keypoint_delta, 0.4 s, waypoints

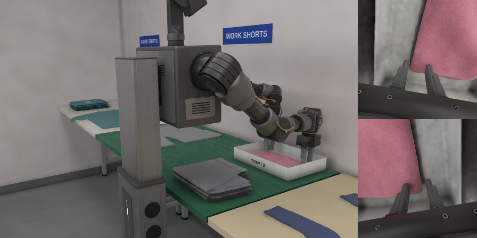R 567 525 1445, -7 100 -3, 86 7 50, 32. L 451 525 1650, -6 100 -4, -86 -7 -50, 32. Base. Camera 566, -1 21 98, 100 3 0

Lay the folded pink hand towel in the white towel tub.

R500514500504500502496500498 L501514501506501504498499500 B500500500
